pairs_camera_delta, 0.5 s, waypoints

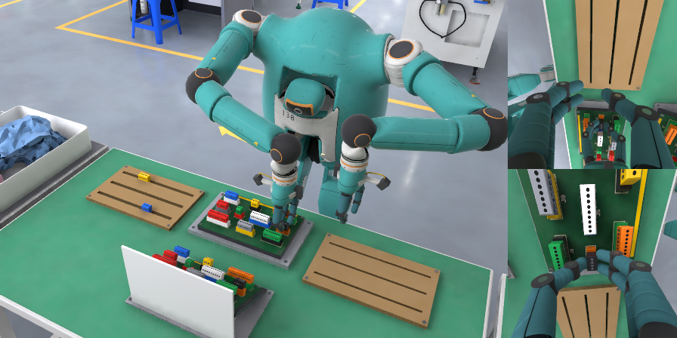R 76 137 1211, 2 78 63, 45 -57 69, 11, tips 0 -15 145, 12 14 146, -12 13 147. L 222 103 1129, 2 78 63, -48 56 -67, 25, tips 0 22 145, 12 -21 146, -12 -21 147. Base. Camera 880, 2 -81 -58

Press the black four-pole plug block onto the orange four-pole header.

R: position x=-7 y=-33 z=-19 rotation rx=+0.0 ry=-0.1 rz=+0.1 grip=+15 thumb thumb_x=+0 thumb_y=-7 thumb_z=+0 index index_x=+0 index_y=+7 index_z=+0 middle middle_x=+0 middle_y=+9 middle_z=+0 | L: position x=+0 y=-1 z=-1 rotation rx=-0.1 ry=+0.0 rz=+0.0 grip=-1 thumb thumb_x=+0 thumb_y=+0 thumb_z=+0 index index_x=+0 index_y=+0 index_z=+0 middle middle_x=+0 middle_y=+0 middle_z=+0 | base forward=+0 left=+0 turn_left=+0.0
